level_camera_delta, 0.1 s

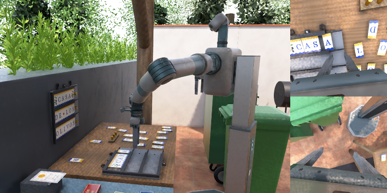R 483 331 2051, 0 100 0, -56 0 -83, 128. L -45 514 1284, -1 100 0, 15 0 99, 46. Base. Camera 1367, 0 18 98, 100 -1 0

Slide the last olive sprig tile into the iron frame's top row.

R500500500 L560500529500502500499 B500500500
